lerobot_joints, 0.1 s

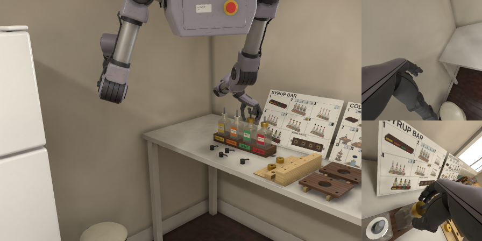R joints 15 -5 57 -39 -88 117, 439 -329 168, 0 0 -100, -32 -95 0, 45, tips 15 17 124, 23 77 126, 5 77 125, -11 40 62, -27 38 56. L joints -5 21 128 15 -84 13, 430 331 396, 0 0 -100, -100 0 0, 96, tips 15 12 123, 26 -105 124, 5 -106 125, -16 -106 122, -40 -102 103. Torso joints 732. Base. Camera -1242 318 703, 94 -16 -29, -18 -98 -4
{"right_j1.pos": 15.3, "right_j2.pos": -5.1, "right_j3.pos": 57.1, "right_j4.pos": -39.0, "right_j5.pos": -88.4, "right_j6.pos": 117.2, "right_grip.pos": 47, "right_thumb_x.pos": 15.3, "right_thumb_y.pos": 16.9, "right_thumb_z.pos": 124.2, "right_index_x.pos": 23.2, "right_index_y.pos": 77.0, "right_index_z.pos": 125.7, "right_middle_x.pos": 5.0, "right_middle_y.pos": 76.6, "right_middle_z.pos": 125.1, "right_ring_x.pos": -11.4, "right_ring_y.pos": 40.3, "right_ring_z.pos": 62.2, "right_little_x.pos": -27.1, "right_little_y.pos": 37.8, "right_little_z.pos": 56.3, "left_j1.pos": -5.3, "left_j2.pos": 20.5, "left_j3.pos": 128.4, "left_j4.pos": 15.1, "left_j5.pos": -84.4, "left_j6.pos": 12.6, "left_grip.pos": 100, "left_thumb_x.pos": 15.0, "left_thumb_y.pos": 12.0, "left_thumb_z.pos": 123.1, "left_index_x.pos": 25.9, "left_index_y.pos": -105.4, "left_index_z.pos": 124.4, "left_middle_x.pos": 5.0, "left_middle_y.pos": -106.2, "left_middle_z.pos": 125.3, "left_ring_x.pos": -16.1, "left_ring_y.pos": -106.3, "left_ring_z.pos": 121.7, "left_little_x.pos": -39.7, "left_little_y.pos": -102.0, "left_little_z.pos": 103.2, "t1.pos": 731.6, "forward.pos": 0.0, "left.pos": 0.0, "turn_left.pos": 0.0}

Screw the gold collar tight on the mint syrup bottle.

{"right_j1.pos": 5.7, "right_j2.pos": -5.0, "right_j3.pos": 68.8, "right_j4.pos": -43.7, "right_j5.pos": -73.0, "right_j6.pos": 93.5, "right_grip.pos": 46, "right_thumb_x.pos": 15.4, "right_thumb_y.pos": 16.4, "right_thumb_z.pos": 124.2, "right_index_x.pos": 23.0, "right_index_y.pos": 76.5, "right_index_z.pos": 125.6, "right_middle_x.pos": 5.0, "right_middle_y.pos": 76.7, "right_middle_z.pos": 125.0, "right_ring_x.pos": -11.5, "right_ring_y.pos": 39.9, "right_ring_z.pos": 64.9, "right_little_x.pos": -27.3, "right_little_y.pos": 37.9, "right_little_z.pos": 58.8, "left_j1.pos": -5.4, "left_j2.pos": 20.5, "left_j3.pos": 128.4, "left_j4.pos": 15.1, "left_j5.pos": -84.4, "left_j6.pos": 12.6, "left_grip.pos": 100, "left_thumb_x.pos": 15.0, "left_thumb_y.pos": 11.9, "left_thumb_z.pos": 123.1, "left_index_x.pos": 25.9, "left_index_y.pos": -105.4, "left_index_z.pos": 124.4, "left_middle_x.pos": 5.0, "left_middle_y.pos": -106.2, "left_middle_z.pos": 125.3, "left_ring_x.pos": -16.1, "left_ring_y.pos": -106.3, "left_ring_z.pos": 121.7, "left_little_x.pos": -39.7, "left_little_y.pos": -102.0, "left_little_z.pos": 103.2, "t1.pos": 731.6, "forward.pos": 0.0, "left.pos": 0.0, "turn_left.pos": 0.0}
